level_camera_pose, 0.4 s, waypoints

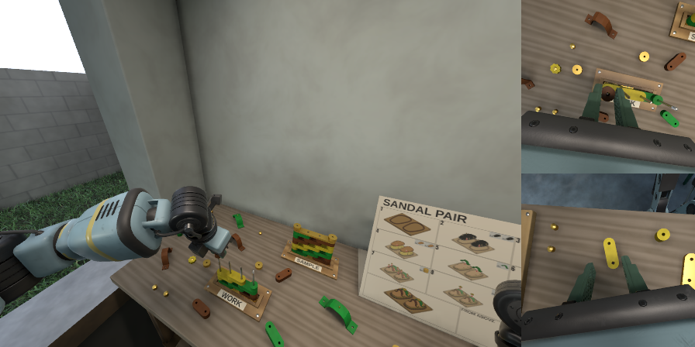R 407 489 51, -6 87 -49, -99 0 13, 42. L -120 407 348, 10 94 33, 90 6 -44, 20. Base. Camera 547, 0 43 90, 100 0 0
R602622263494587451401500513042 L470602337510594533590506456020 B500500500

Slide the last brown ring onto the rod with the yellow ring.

L470603336512592538589506456000
